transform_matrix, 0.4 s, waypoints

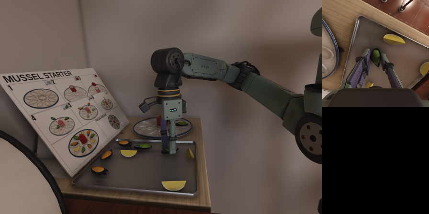R 597 -75 29, 0 0 -100, -39 92 0, 27. Base. Camera 527 411 270, 18 -95 -24, -98 -18 -5
matrix: -0.921 -0.389 0.004 0.597 -0.389 0.921 -0.002 -0.075 -0.003 -0.003 -1.000 0.029; gripper: 0.027
base: 0.000 0.000 0.000

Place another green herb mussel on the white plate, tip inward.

matrix: -0.782 -0.623 -0.008 0.616 -0.623 0.782 0.011 -0.124 0.000 0.013 -1.000 0.091; gripper: 0.025
